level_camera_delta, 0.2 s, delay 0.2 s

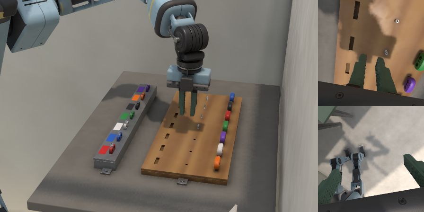R -592 388 813, 0 100 0, -72 0 -70, 110. L 86 647 1299, -1 100 0, 98 1 -21, 18. Base. Camera 720, 1 44 90, 100 -1 0

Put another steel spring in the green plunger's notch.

R500500500500500500500 L532520503500500500500
